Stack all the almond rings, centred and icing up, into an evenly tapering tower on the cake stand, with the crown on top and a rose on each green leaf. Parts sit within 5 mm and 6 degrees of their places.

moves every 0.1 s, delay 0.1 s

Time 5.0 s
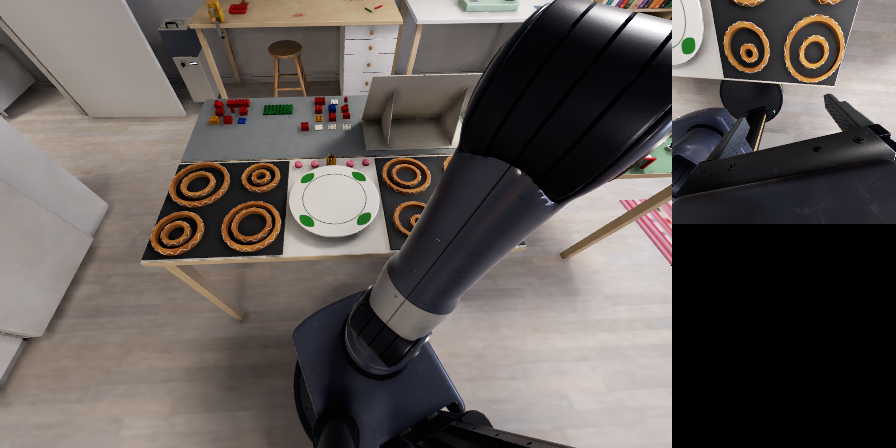C557 R597600347501600500591499541110e538523288

hold
B502501495
B506504482
B513509466
B519513451
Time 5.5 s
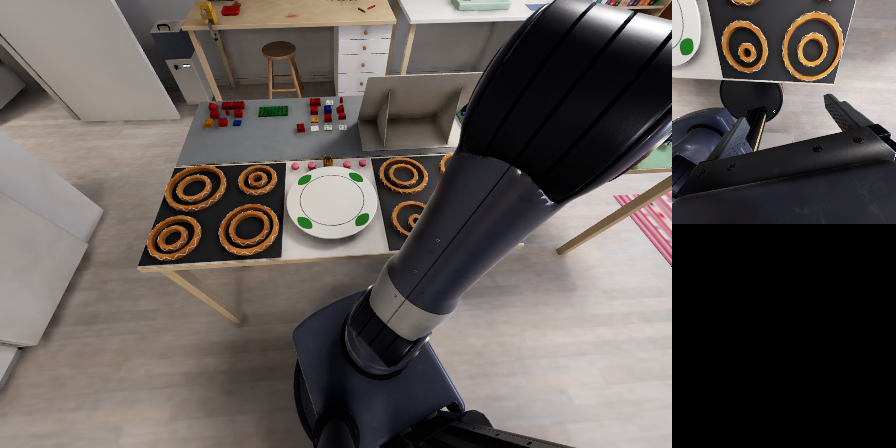C558 R597603346500600501593499538110e536526288

B523515440
B524516434
B525516434
B523514438
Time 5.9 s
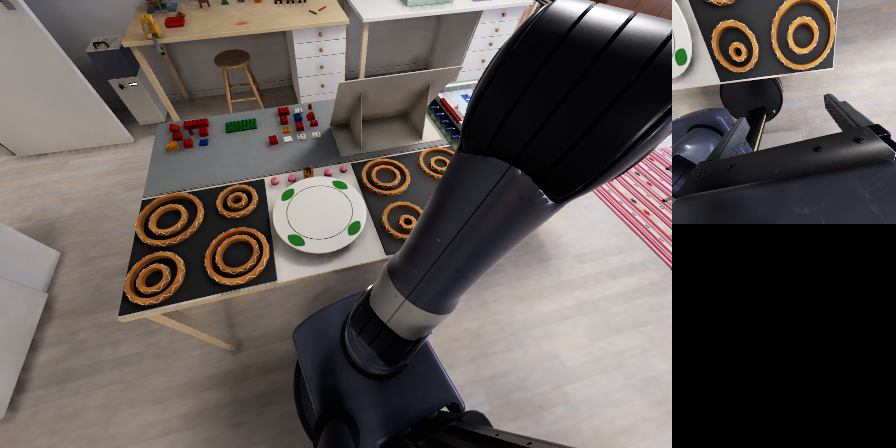C557 R592605348501600501593499538110e532528290

B520512446
B515510459
B509507475
hold
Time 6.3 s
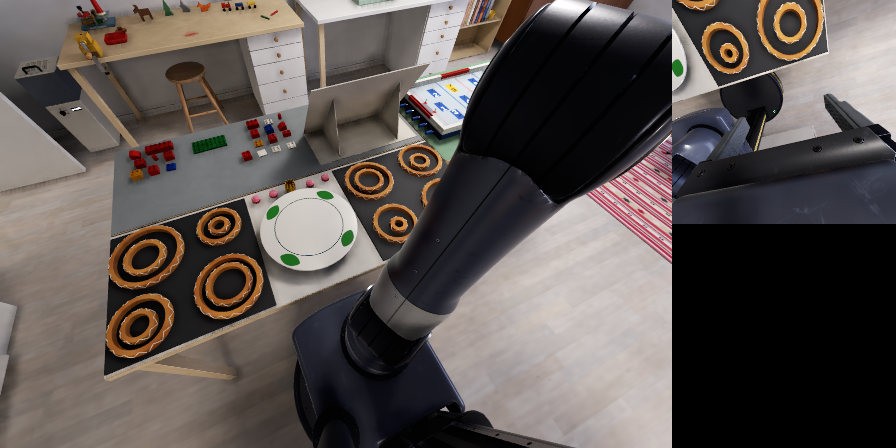C557 R596604347501600500592499539110e537527289

hold
hold
hold
R489503500500500500460
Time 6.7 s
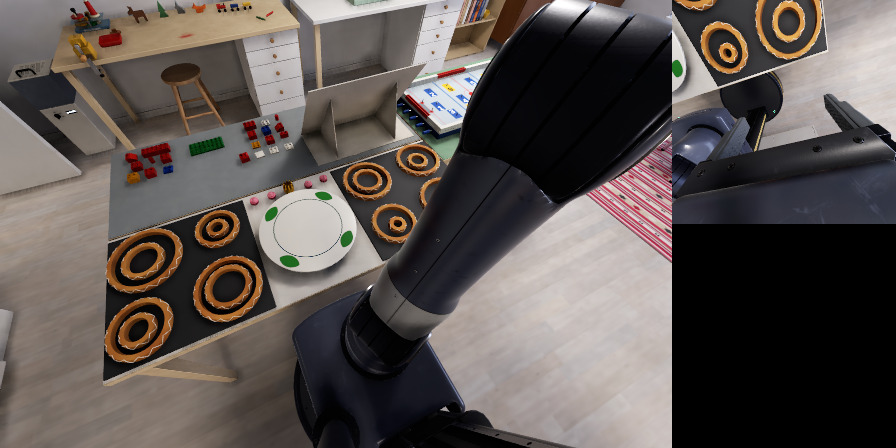C557 R596604348501600501592499540110e537527289

R478506499500500500460
R466509498500500500460
R457513498500500500460
R451515498500500500460
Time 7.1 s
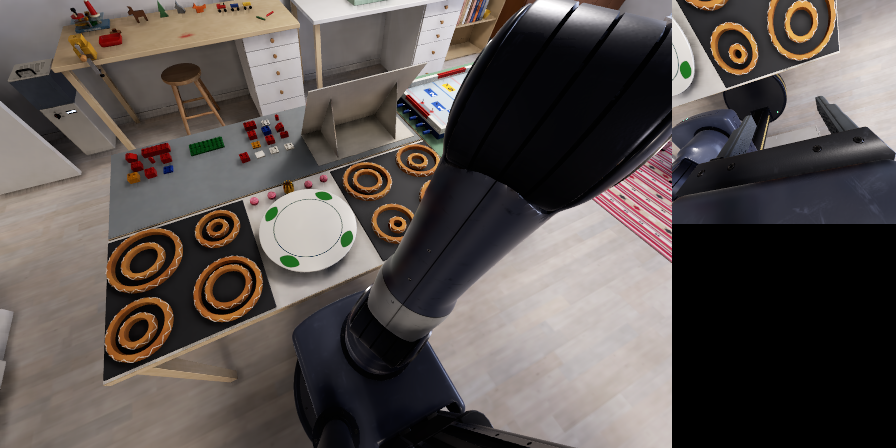C557 R585607347501600500592499540084e533526286

R449515497500500500460
R448515497500500500460
R448515498500500501467
R448515498500500501500
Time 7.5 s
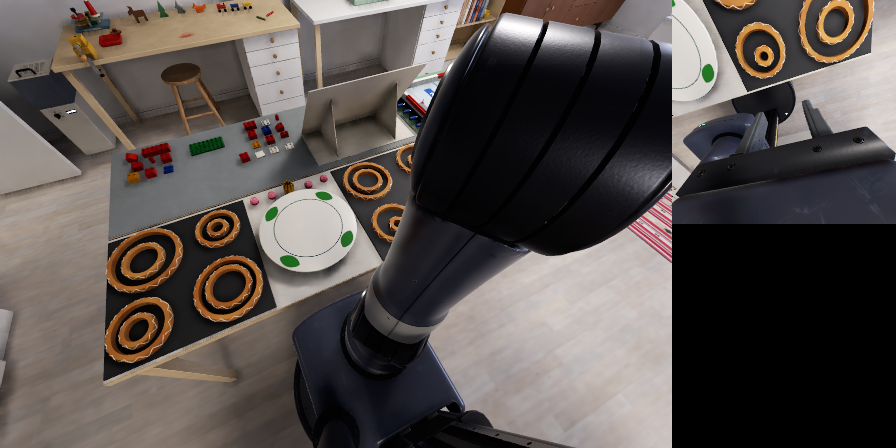C557 R563614347501600500592499540048e525525277

R449515498
R449515498
R448515499
R449515499
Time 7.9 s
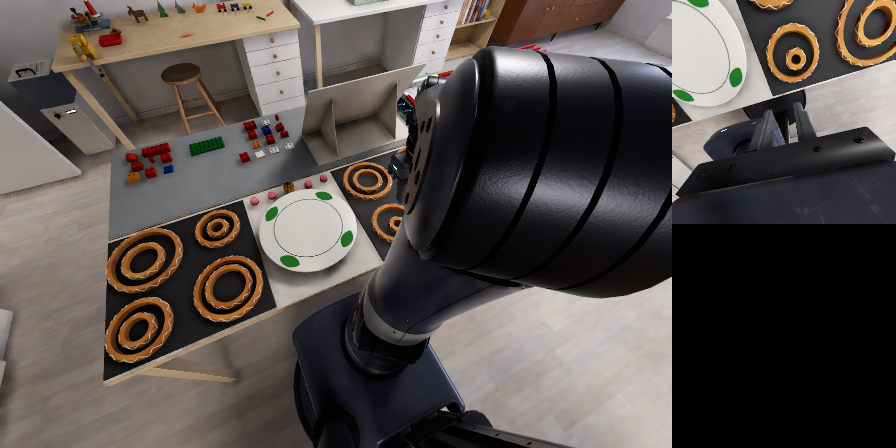C557 R540621346501600500592499540029e523525271

R449515499
R449515499
R448515498
R449515499
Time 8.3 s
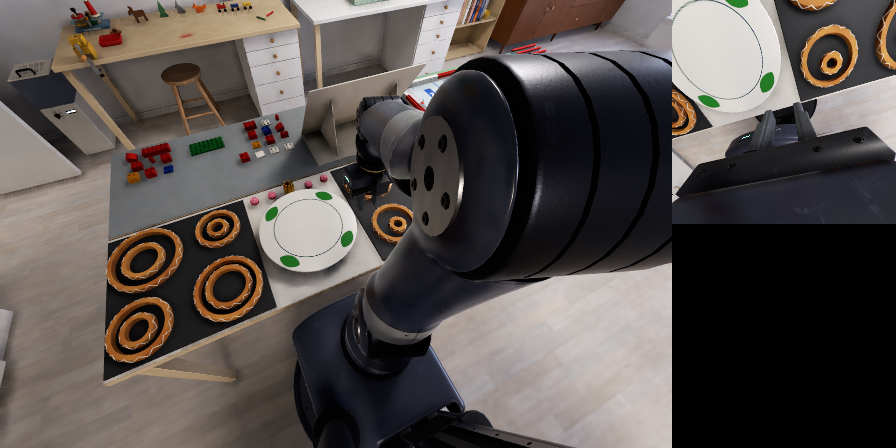C557 R517627345501600500592499540029e524525272

R448515499
R448515499500500500500
R449515499
R448516500
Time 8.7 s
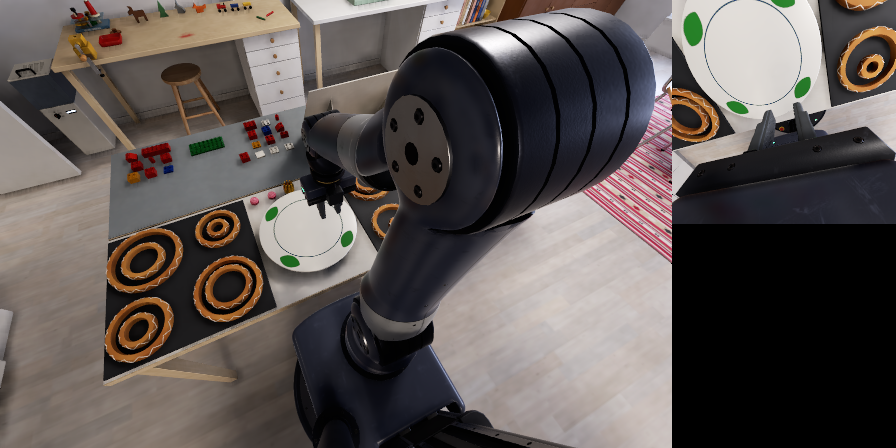C557 R494634344501600500592498540029e522525280

R447515500
R448515500
R448515500
R448515500
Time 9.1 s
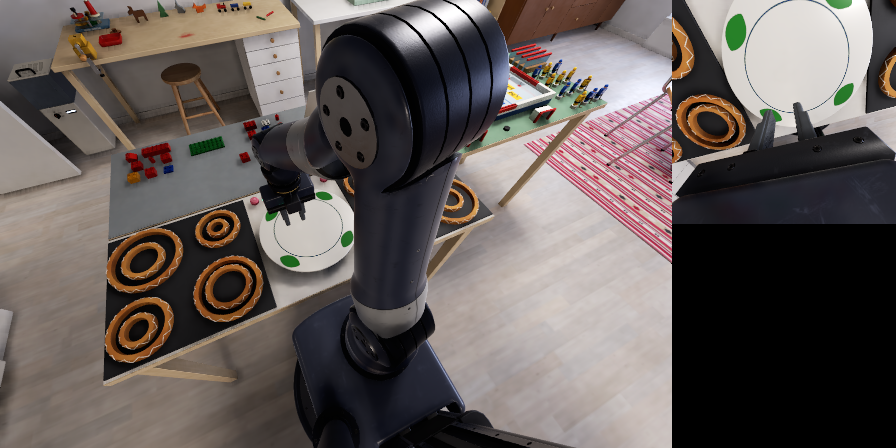C557 R471641343501600500592499540029e512527291

R448515500
R448515500
R447516500
R448515499
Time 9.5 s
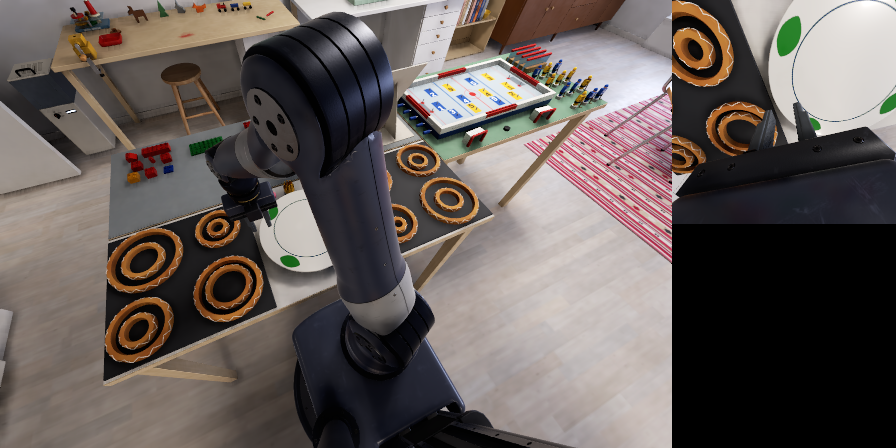C557 R448648343501600500592499540029e497532299

R448515499
R448515500
R448515500
R449515499
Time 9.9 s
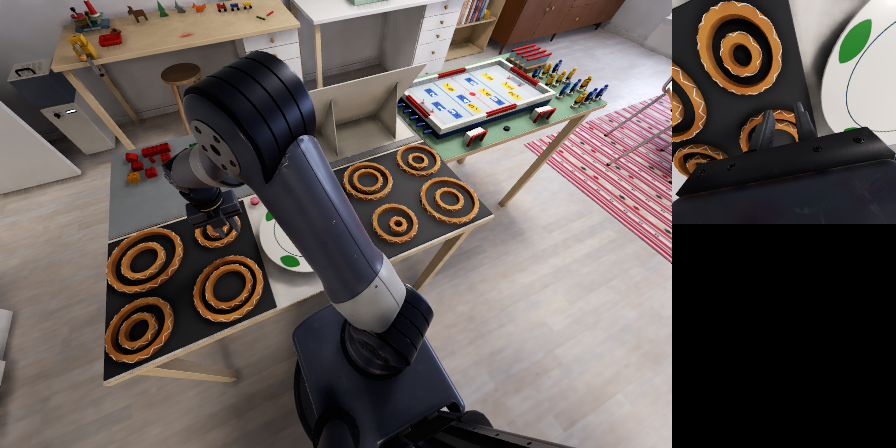C557 R425655342501600500592499540029e481541305

R449515499
R449515499
R449514499
R455513499
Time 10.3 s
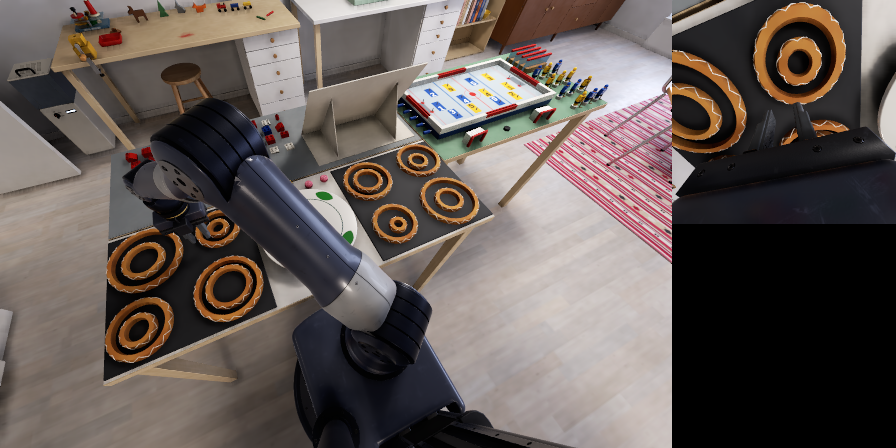C557 R403661341501600500592499540029e466552307

R462511499
R472508499
R481505499
R491501499
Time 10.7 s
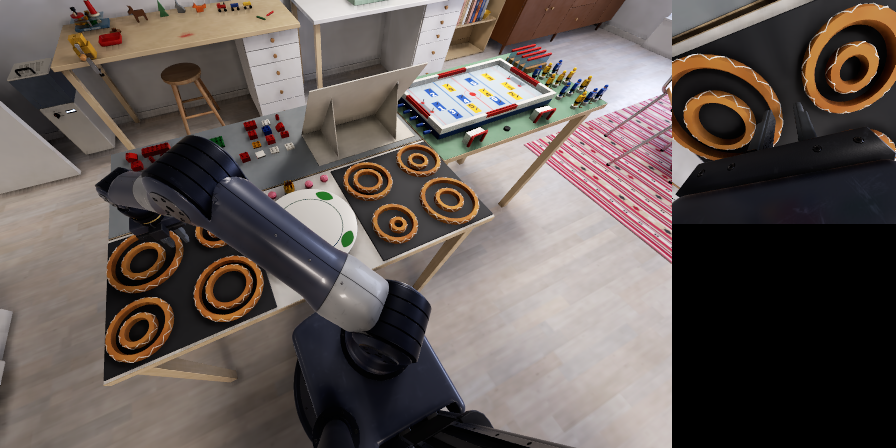C557 R387665341501600500592499540029e455566308

R497499499
R501499500
hold
hold
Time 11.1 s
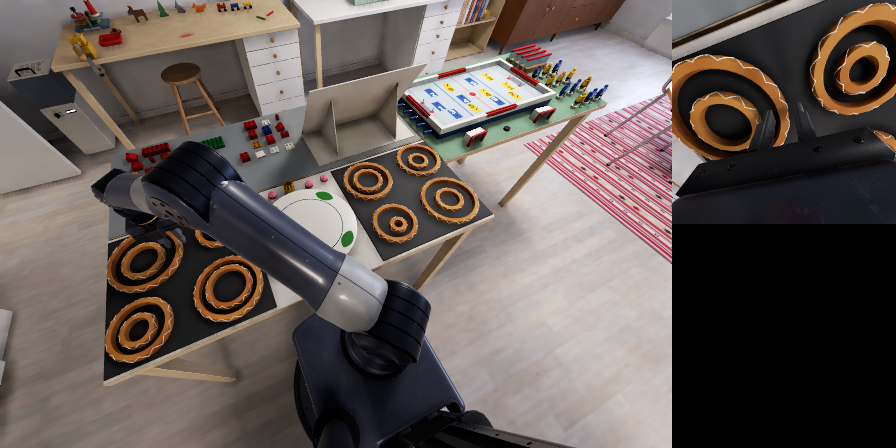C557 R386666340500600500592500540029e454568308

hold
hold
R502498499
hold
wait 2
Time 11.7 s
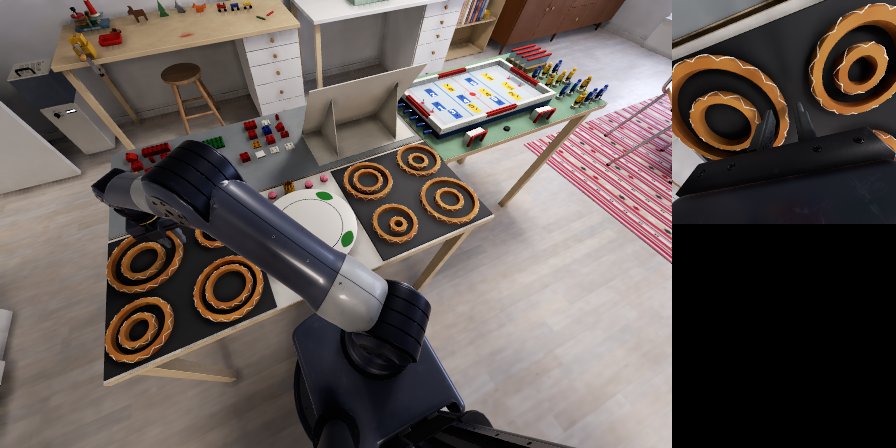C557 R386665340500600500592500540029e454567308

R501500500
R500502499
R499503498500499500500
R498504497
R499504498
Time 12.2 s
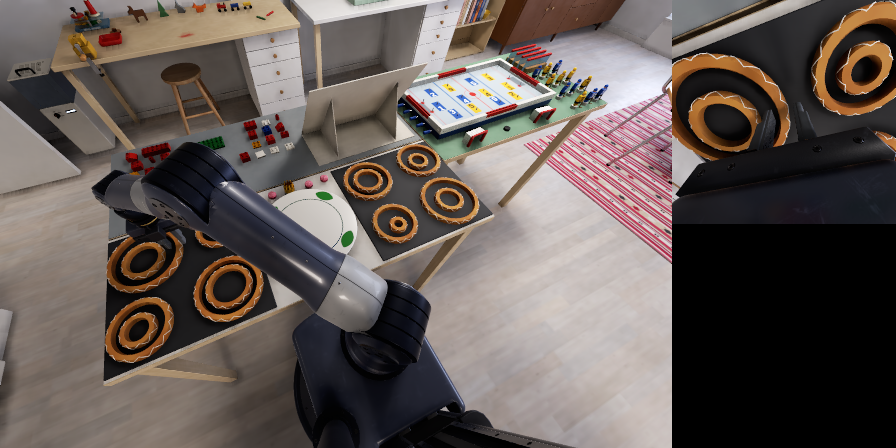C557 R385667340501600500591500541029e454568308

R500504499500500501500
R501504500
R501505500
R501505500
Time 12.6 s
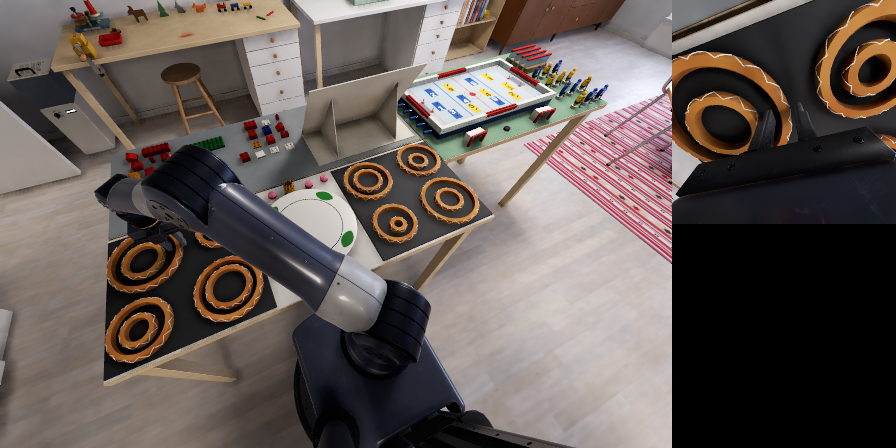C557 R385669340500600500591500541029e453569308

R501504500
R502504500
hold
R501500499
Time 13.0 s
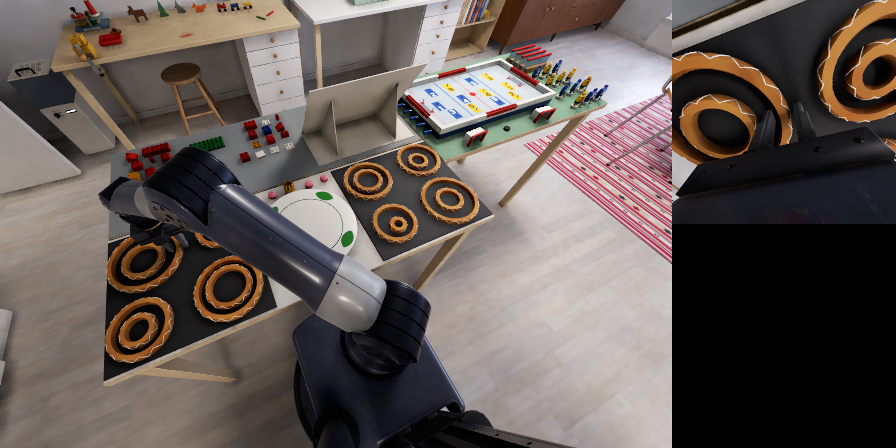C557 R385671340500600500591500541029e452570308

R501499499500500500497
hold
R501499500500500500497
hold
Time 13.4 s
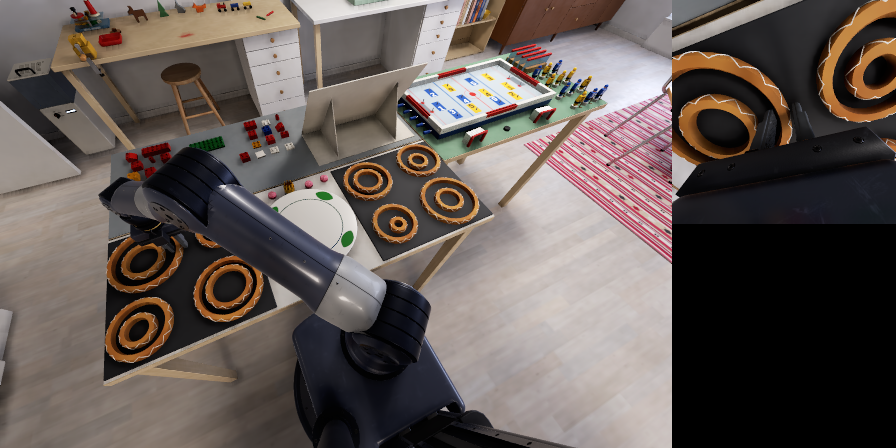C557 R385671340500600500591500541023e452571308

R501499500500500500497
hold
R501499499500500500497
hold
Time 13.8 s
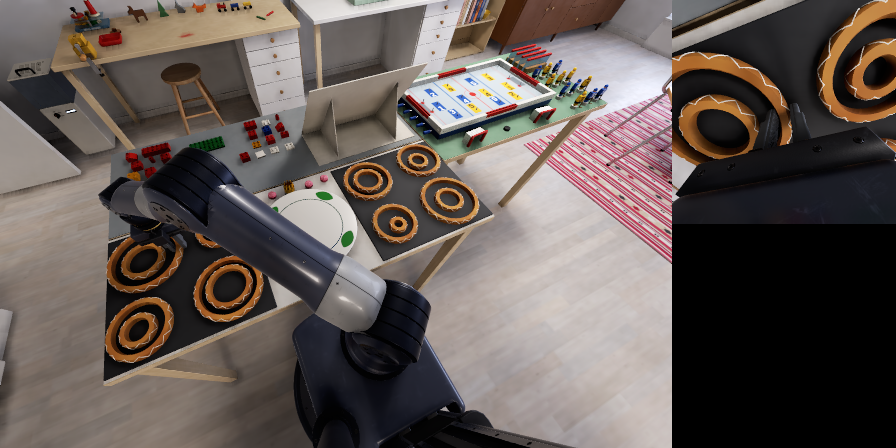C557 R385671340500600500591500541017e452571309

R501499500500500500497
R501499500
hold
hold
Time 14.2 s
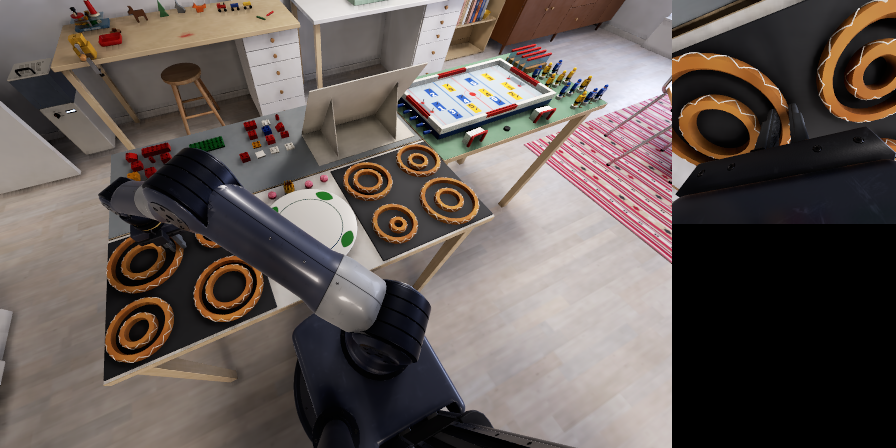C557 R385671340500600500591500541016e452571309

R501491499500500501497
R501483500
R501478500
R501477500
R501478499
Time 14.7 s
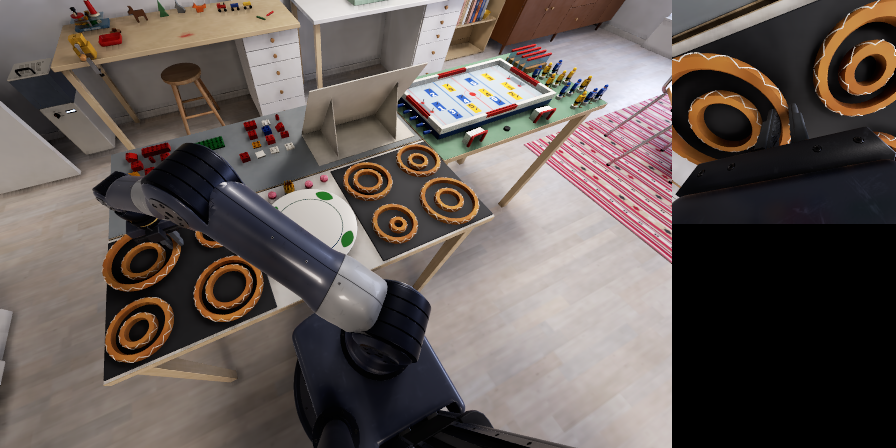C557 R385666340500600500591500541016e454568308

R501482500
R501489500
hold
hold
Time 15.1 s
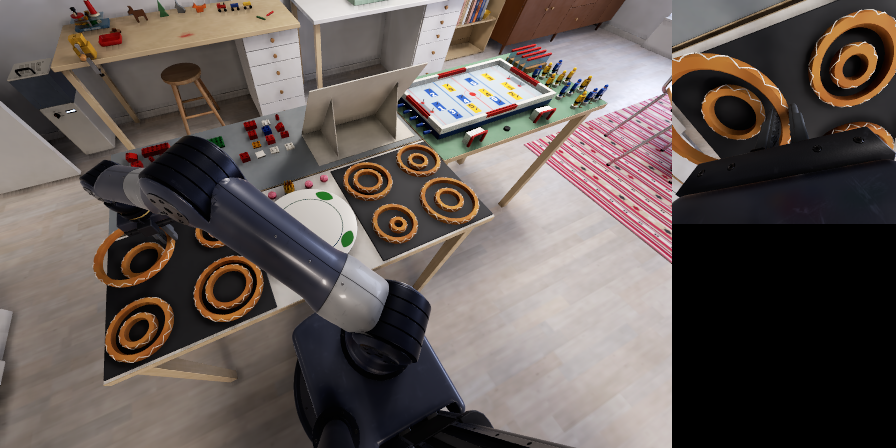C557 R385659340500600500591500541016e455565307

hold
R510499501
R522498504
R535496507
R544496508
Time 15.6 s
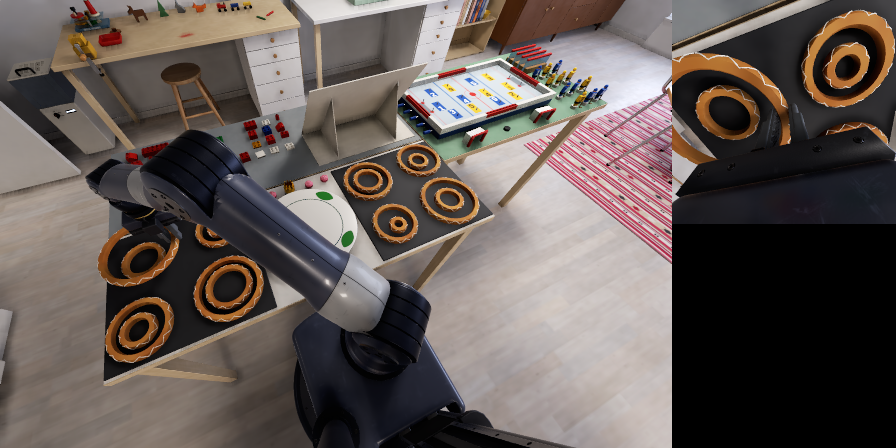C557 R389659341500600500591500541016e458562307

R549496509
R552496510
R553496510
R552496510
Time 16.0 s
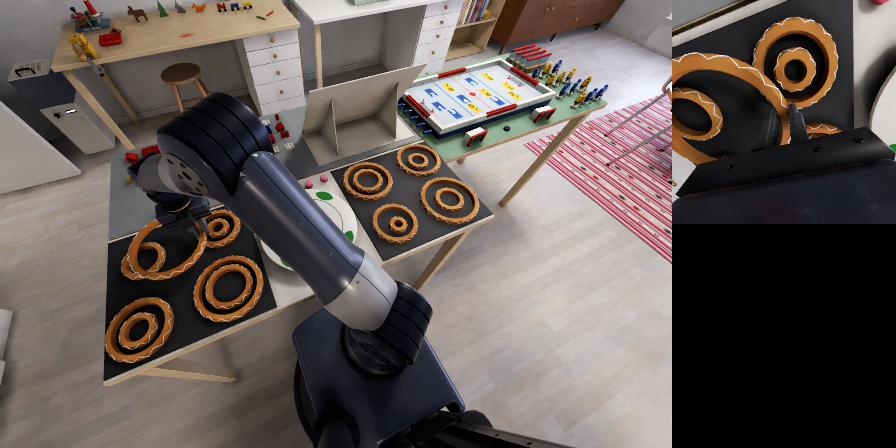C557 R410658345499600500591501541016e470550309

R551497510
R551497510
R552496510
R553496510500501500500
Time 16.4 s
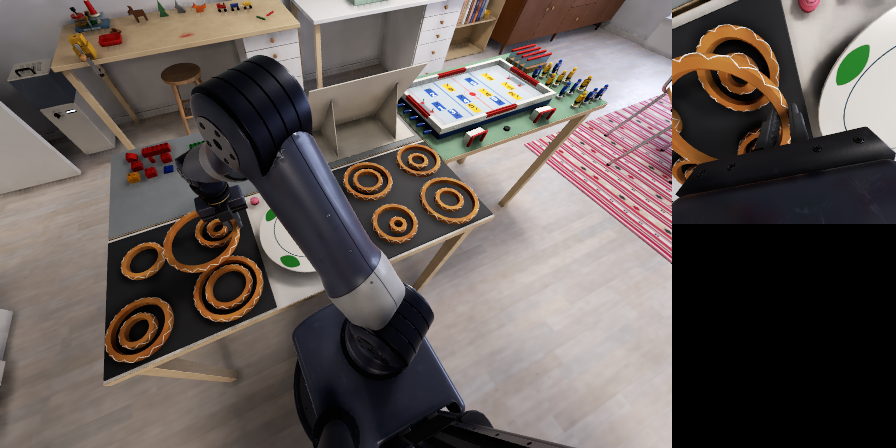C557 R432657350499600500591501541016e482542309

R552496510
R551496510
R551497510
R551497510
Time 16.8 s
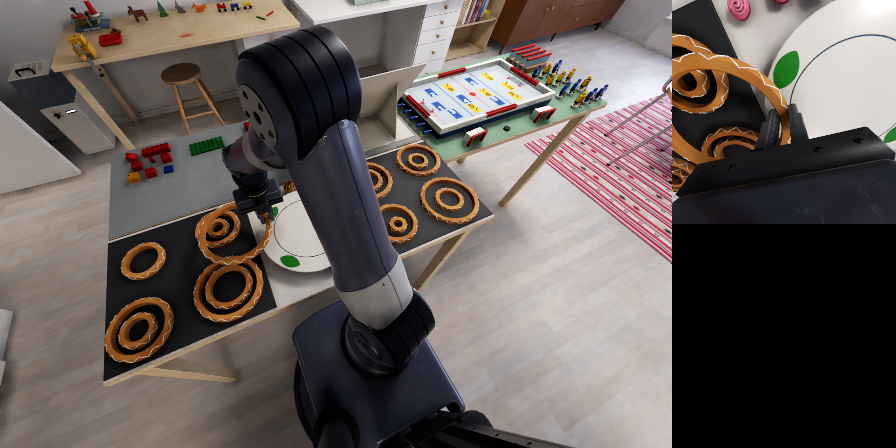C557 R454657355499600500592501540016e494537310

R551496510
R551496510
R551497510
R550497510
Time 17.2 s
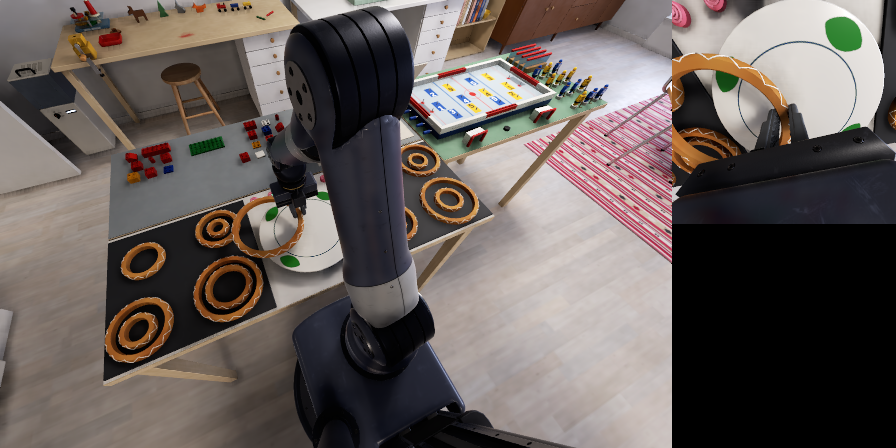C557 R477655359499600500592500540016e505534309

R546497509500500500500
R539497508
R529498506
R519499504
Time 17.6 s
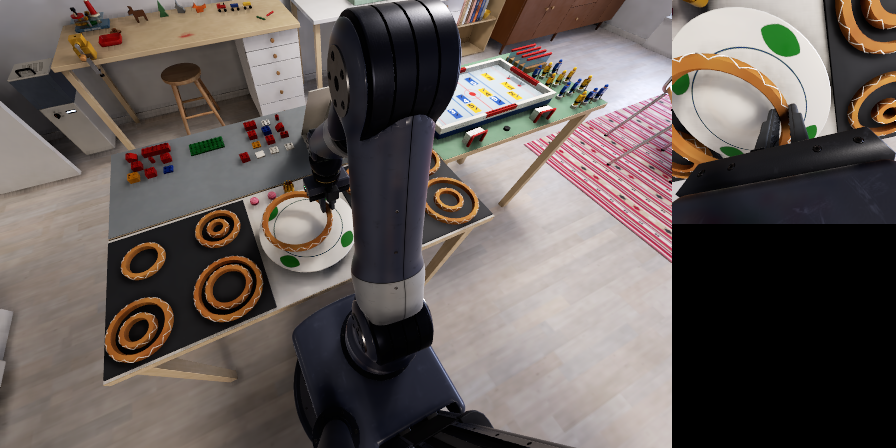C557 R496654363499600500592501540016e513532309

R509499502
hold
hold
hold
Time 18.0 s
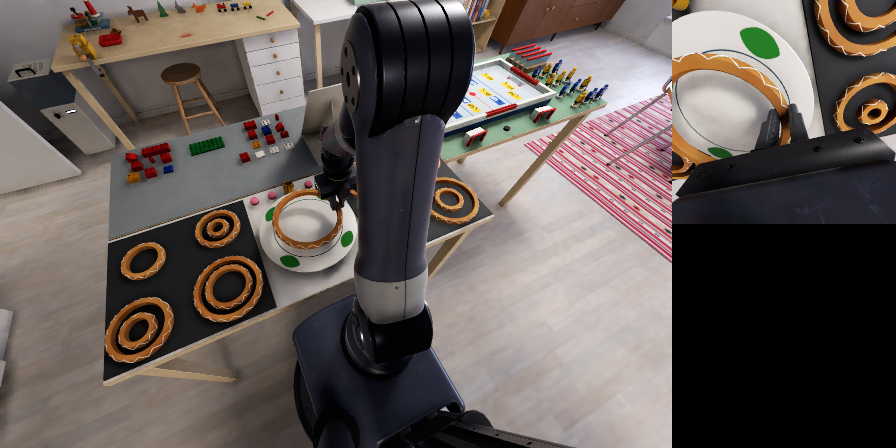C557 R501654365500600500592500540016e515532310

hold
hold
R500500499
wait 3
R499509500
R498518501500499501500
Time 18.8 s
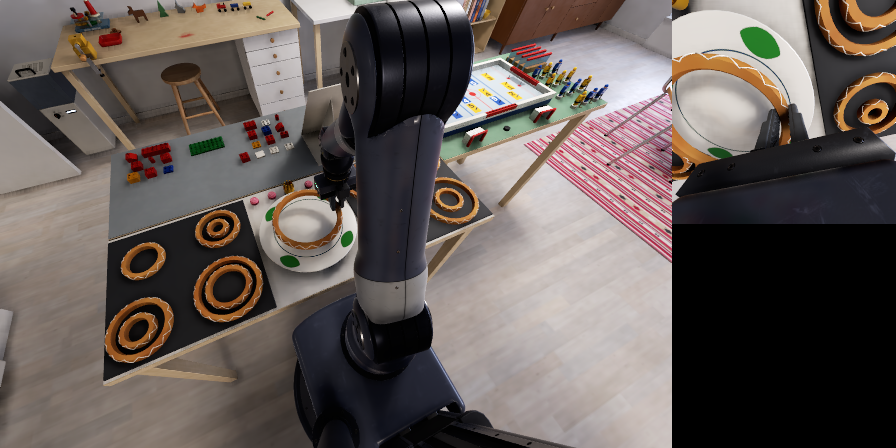C557 R501654364500600500592500540016e515532310

R498522501
R499520500500500500500
R500514499
R501507499
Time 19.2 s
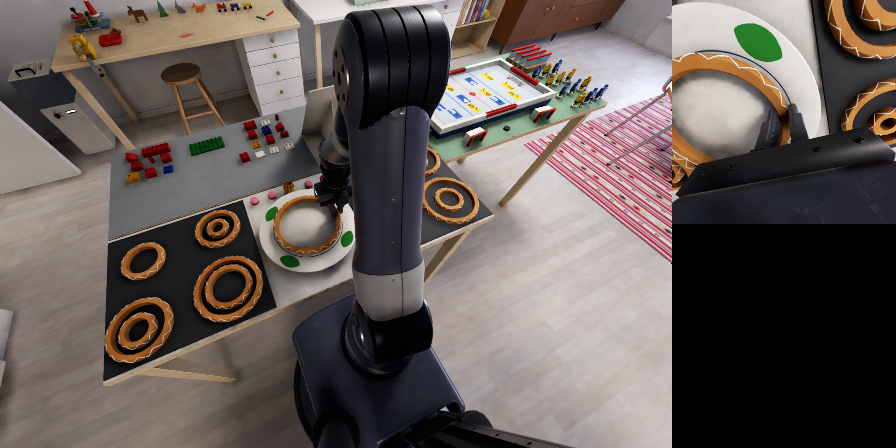C557 R501663365500600500591500540016e513536317

hold
hold
R500500500500500500513
hold
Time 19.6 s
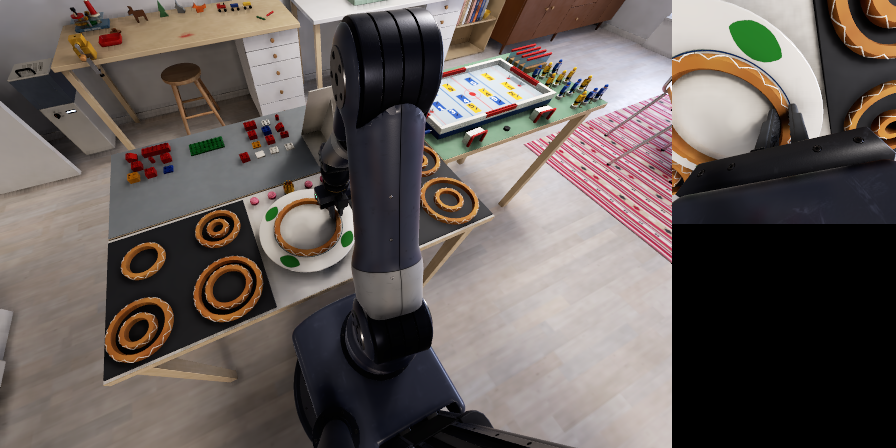C557 R501665365500600500592500540016e513536318

hold
hold
hold
hold
R501489499
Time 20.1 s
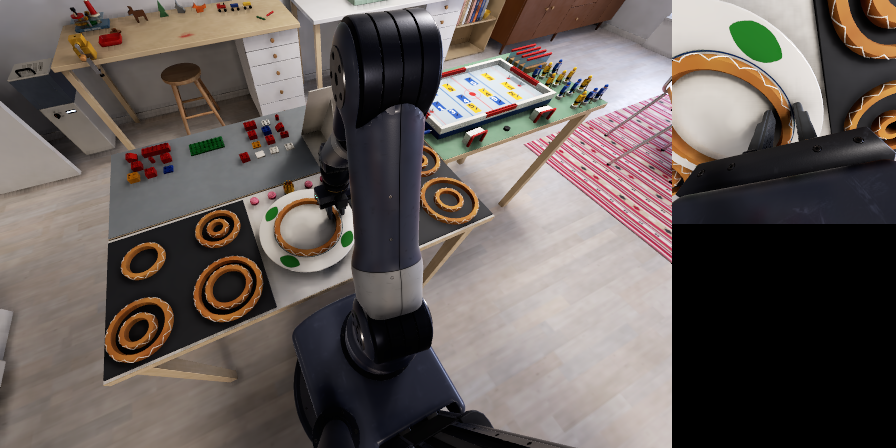C557 R501665365500600500592500540029e513536318

R504480500
R520483503
R537492505
R547500506
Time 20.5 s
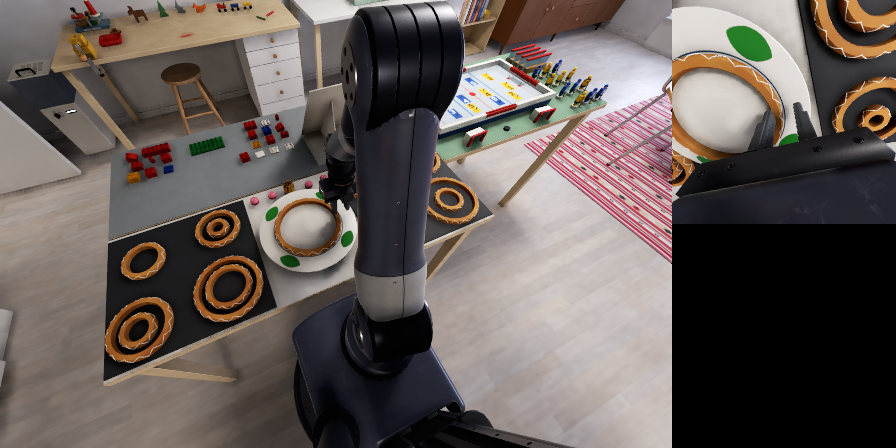C557 R506659366500600500592500540029e516534314

R549503507
R549505508
R549506508
R549506508
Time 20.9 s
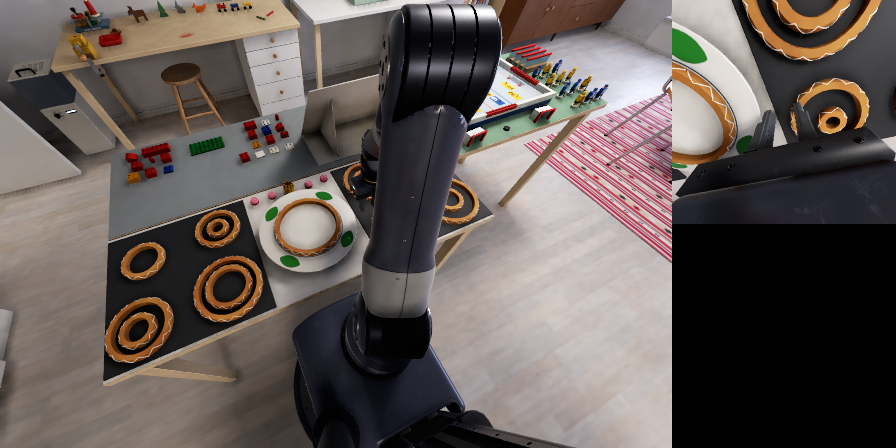C557 R528661369499600500592501540029e524535316

R549505508
R548506507
R549506507
R549506508
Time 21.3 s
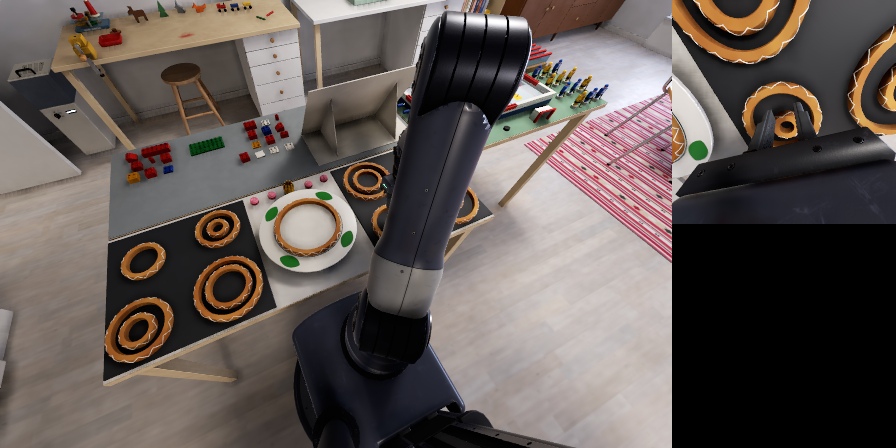C557 R549663372500600500592500540029e535538320

R547505508
R543505507
R537504505
R528503504
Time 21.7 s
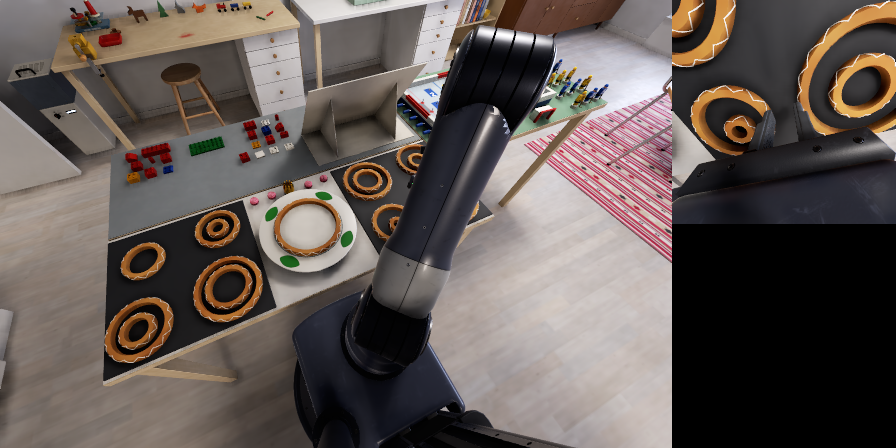C557 R569666375500600500592500540029e545542324

R518502503
R509501501
hold
hold
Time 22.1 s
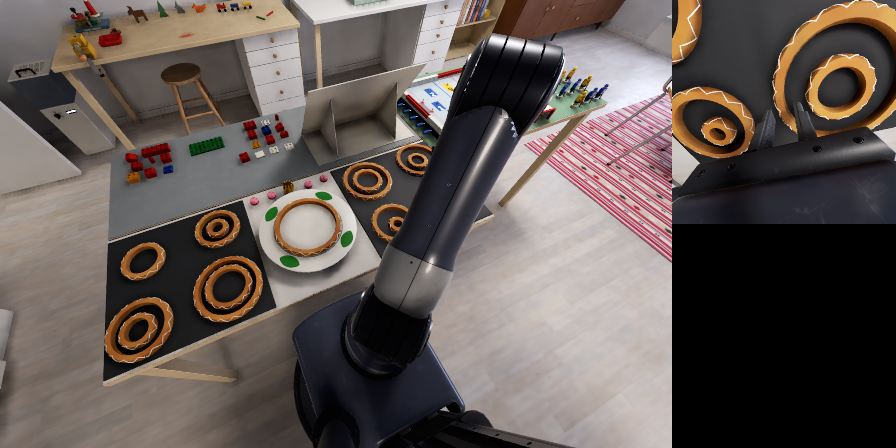C557 R576667376500600500592500540029e550545326

hold
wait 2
R499502500499500500500
R497504500
R497505500
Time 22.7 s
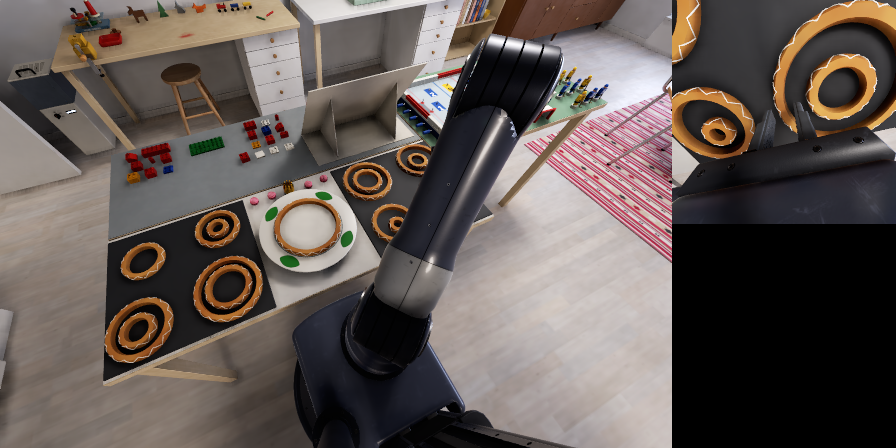C557 R576668376500600499592500540029e550545326

R498504500
R499505499
R500505499
R500505499
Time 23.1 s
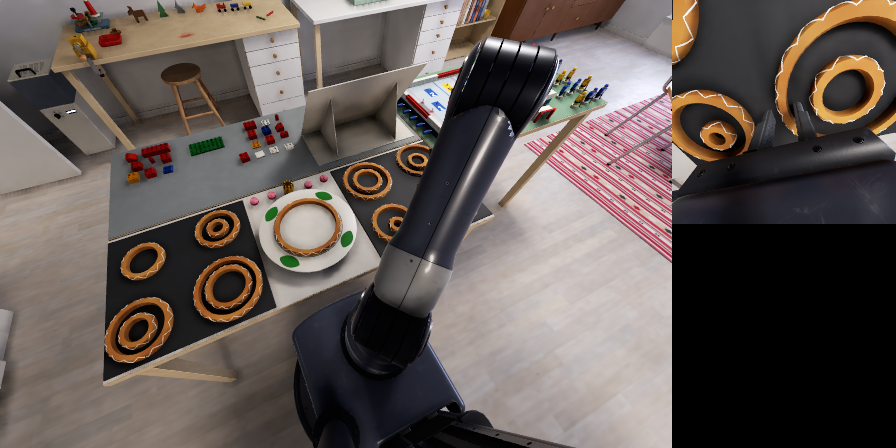C557 R575670376500600499592500540029e550546328

R500505500
R500505500
R500505500
hold
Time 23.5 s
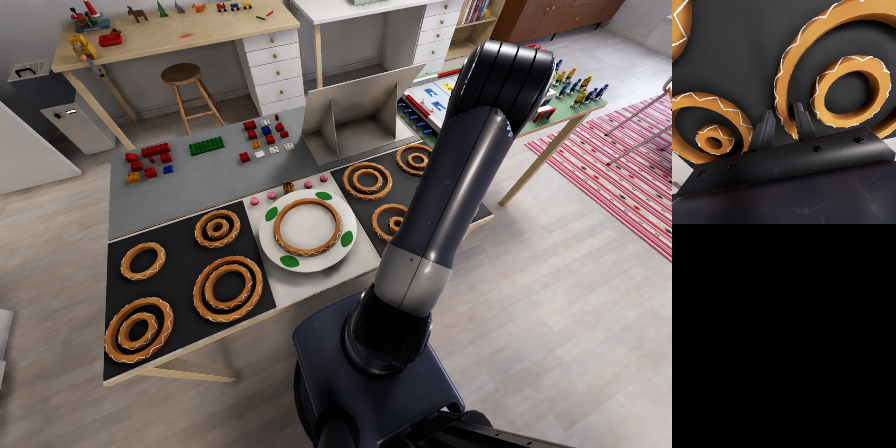C557 R575672377500600499592500540029e551548329

hold
R499499499500500500497
hold
R500500499500500500497
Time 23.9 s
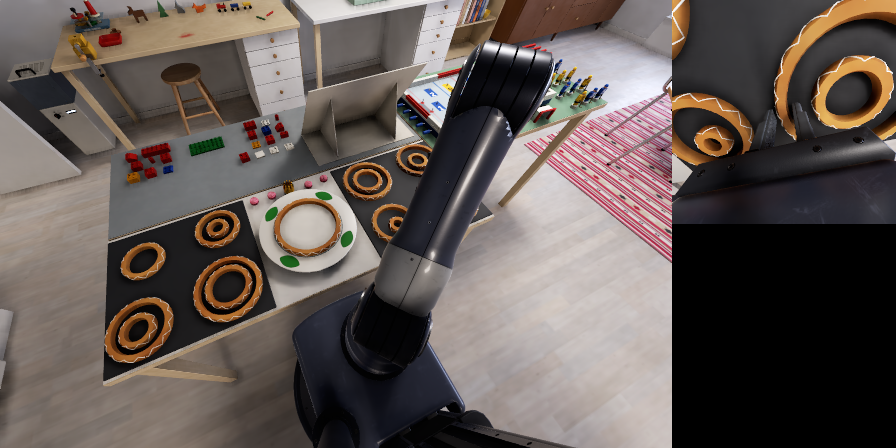C557 R575673376500600499592500540026e551548329

hold
R500500500500500500497
hold
R500499500500500500497
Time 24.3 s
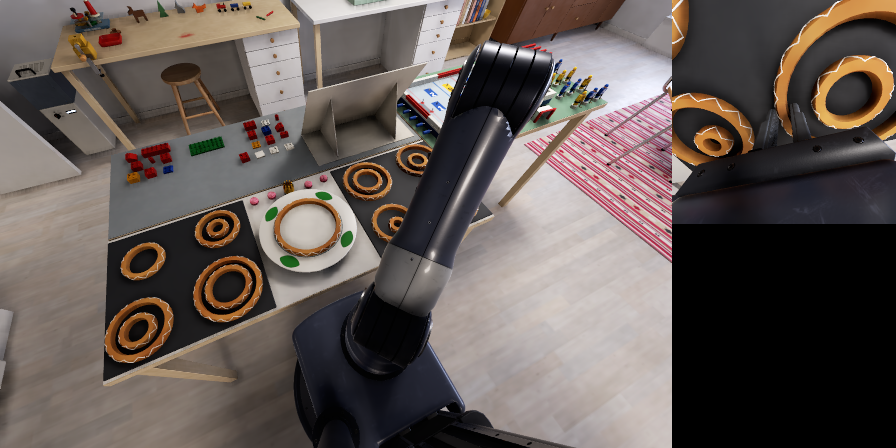C557 R575673377500600499592500540020e551548329

hold
R500499499501500500497
hold
R499500499500500500497
